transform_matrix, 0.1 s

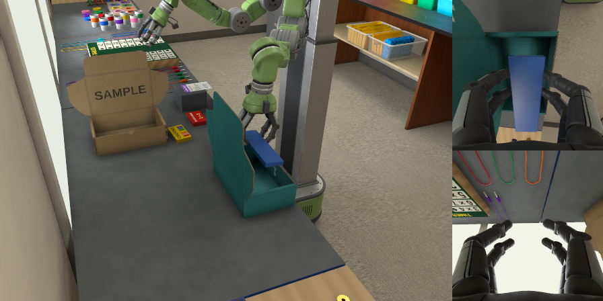R 575 -197 983, 64 0 -77, 0 100 -1, 50, tips 18 -33 147, 18 33 147, -18 33 146, -18 -33 146. L 409 602 909, 10 1 -100, -100 1 -10, 49, tips 18 30 146, 18 -34 146, -18 -34 146, -18 31 146. Base. Camera 851 1536 1534, -29 -78 -55, -94 35 0
right matrix: -0.767 -0.004 0.641 0.575 -0.007 1.000 -0.003 -0.197 -0.641 -0.007 -0.767 0.983; gripper: 0.050; thumb: 0.018 -0.033 0.147; index: 0.018 0.033 0.147; middle: -0.018 0.033 0.146; ring: -0.018 -0.033 0.146
left matrix: -0.011 -0.995 0.098 0.409 -1.000 0.012 0.012 0.602 -0.013 -0.098 -0.995 0.909; gripper: 0.049; thumb: 0.018 0.030 0.146; index: 0.018 -0.034 0.146; middle: -0.018 -0.034 0.146; ring: -0.018 0.031 0.146
base: 0.000 0.000 0.000

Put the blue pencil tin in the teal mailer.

right matrix: -0.767 -0.003 0.641 0.575 -0.006 1.000 -0.001 -0.197 -0.641 -0.005 -0.767 0.983; thumb: 0.018 -0.032 0.146; index: 0.018 0.034 0.146; ring: -0.018 -0.032 0.146
left matrix: 0.012 -0.996 0.088 0.418 -1.000 -0.012 0.003 0.594 -0.002 -0.088 -0.996 0.884; gripper: 0.034; thumb: 0.018 0.011 0.141; index: 0.018 -0.006 0.138; middle: -0.018 -0.005 0.138; ring: -0.018 0.006 0.138
